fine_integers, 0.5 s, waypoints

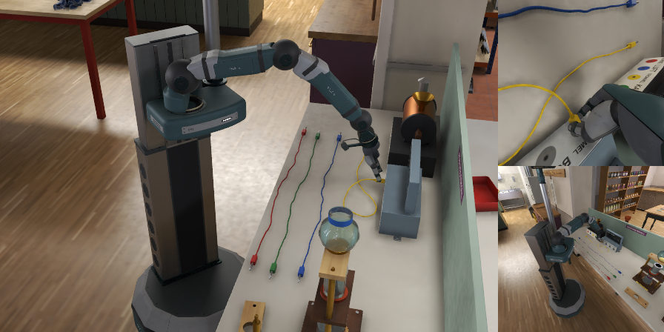R 434 565 826, 69 -1 -72, -58 59 -56, 2, tips 19 34 124, 17 58 125, 7 45 63. Base. Camera 1657 -653 1970, -73 41 -54, 50 87 -2
43408,56517,82577,-10877,21688,-4533,229,1900,3417,12351,1652,5780,12544,652,4514,6308,0,0,0

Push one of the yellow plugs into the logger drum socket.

43041,56286,82534,-10886,21591,-4374,0,1699,4976,11812,1898,3908,11804,652,4513,6209,32,0,-18
